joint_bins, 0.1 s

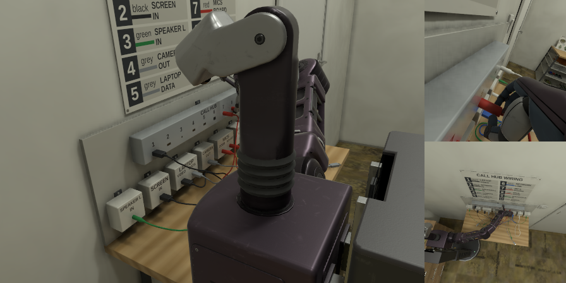R joints -20 115 -3 64 -89 49 -92, 448 -673 1056, 41 1 -91, -1 -100 -2, 6, tips 14 26 90, 15 54 91, 6 36 59, -9 34 52, -18 33 48. Torso joints 621. Base. Camera -81 302 1422, 51 -76 -40, -84 -54 -5

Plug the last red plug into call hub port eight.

132 128 126 130 127 129 128 47 128 128 128 128 129 128 128 128 128 128 128 129 128 127 128 128 128 128 128
